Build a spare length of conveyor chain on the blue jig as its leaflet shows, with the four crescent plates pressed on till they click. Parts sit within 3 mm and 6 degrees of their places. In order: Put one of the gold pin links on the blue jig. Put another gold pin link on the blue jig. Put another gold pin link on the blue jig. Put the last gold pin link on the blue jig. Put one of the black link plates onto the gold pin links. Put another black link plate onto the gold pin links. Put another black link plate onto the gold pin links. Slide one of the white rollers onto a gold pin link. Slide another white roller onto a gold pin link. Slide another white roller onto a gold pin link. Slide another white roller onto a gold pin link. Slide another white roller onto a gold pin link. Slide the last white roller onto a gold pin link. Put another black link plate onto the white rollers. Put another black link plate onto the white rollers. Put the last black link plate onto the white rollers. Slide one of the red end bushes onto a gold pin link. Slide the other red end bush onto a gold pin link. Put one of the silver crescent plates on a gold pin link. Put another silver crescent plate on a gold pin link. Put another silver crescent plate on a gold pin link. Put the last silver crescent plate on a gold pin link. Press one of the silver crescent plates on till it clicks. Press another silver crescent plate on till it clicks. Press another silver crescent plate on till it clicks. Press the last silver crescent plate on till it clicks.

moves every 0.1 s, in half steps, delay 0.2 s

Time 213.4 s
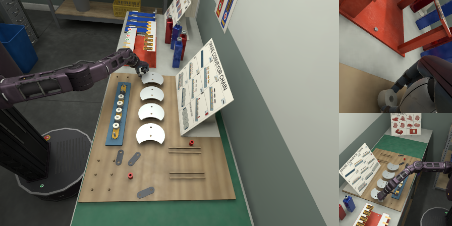C552 R480670451523597488548500588013t513521604i512555606m506537555r491534550l482533545e429616377

R490476504
R495464502
R496454500
R496446498
R490444487
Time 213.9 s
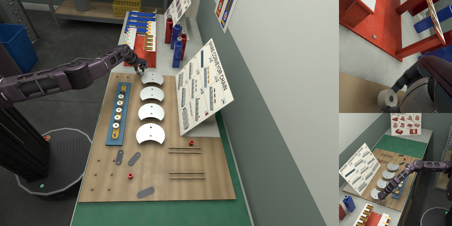C552 R478663451523597488548500588013t513521604i512555606m506538554r492535549l482534544e429612376

R481448468
R471458446e512452429
R459470426
R451482410
R447492404
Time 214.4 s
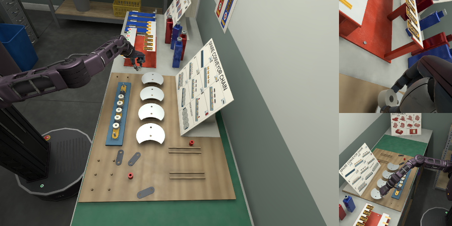C552 R473652441524596488548499588013t513521604i512555606m506538554r492535549l482534544e431602362

R446502406
R450508412
R458516426e491496423
R466522442e492500438
R475526461
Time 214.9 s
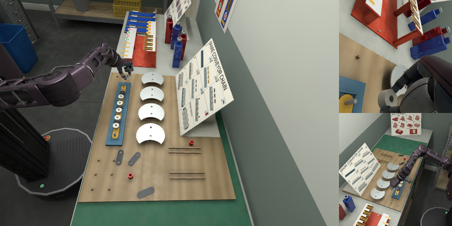C552 R461652418524596488548499588013t513521604i512555606m506538554r492535549l482534544e430598337

R485526479
R492520492499500502500
hold
hold
hold
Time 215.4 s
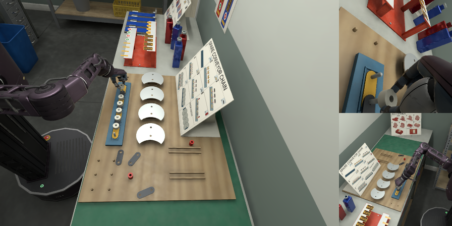C552 R457657413523597488548500588013t513521604i512555606m506538554r492535549l482534544e430600332

R500502500
R500506500501500498500
R500510500
R499512502503500499500
R499514502
R497516501
